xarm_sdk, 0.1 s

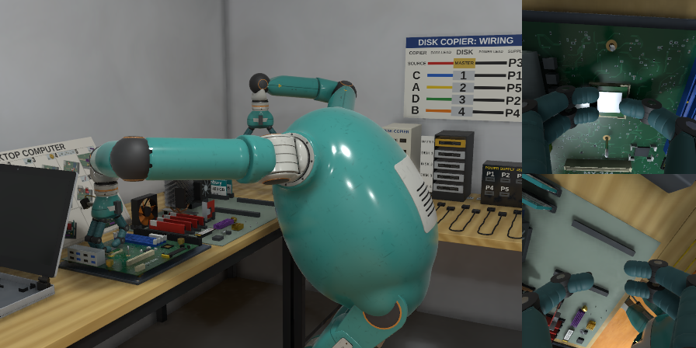R 379 -364 180, 0 0 -100, -91 -43 0, 30, tips 0 -24 130, 12 23 131, -12 23 131. L 518 294 22, 0 0 -100, -10 -100 0, 19, tips 0 19 130, 12 -18 130, -12 -18 130. Base. Camera -416 1470 500, 39 -90 -19, -92 -40 -1
right.set_servo_cartesian([379.0, -364.3, 179.8, 179.9, -0.3, -64.8])
right.set_gripper_position(203)
right.move_thumb(0.0, -24.1, 129.6)
right.move_index(11.5, 22.9, 130.7)
right.move_middle(-11.5, 23.5, 130.6)
left.set_servo_cartesian([517.7, 293.5, 21.7, 179.9, -0.1, -5.7])
left.set_gripper_position(131)
left.move_thumb(0.0, 18.9, 129.7)
left.move_index(11.5, -17.6, 130.2)
left.move_middle(-11.5, -17.5, 130.4)
base.move(0.0, 0.0, 0.0)

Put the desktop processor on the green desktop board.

right.set_servo_cartesian([378.9, -364.2, 179.6, 179.9, -0.3, -64.8])
right.set_gripper_position(202)
right.move_thumb(0.0, -24.7, 129.4)
right.move_index(11.5, 23.0, 130.4)
right.move_middle(-11.5, 24.1, 130.7)
left.set_servo_cartesian([517.5, 293.5, 22.0, 179.9, -0.1, -5.7])
left.set_gripper_position(163)
left.move_thumb(0.0, 21.9, 129.7)
left.move_index(11.5, -20.6, 130.2)
left.move_middle(-11.5, -20.5, 130.4)
base.move(0.2, 0.0, 0.0)
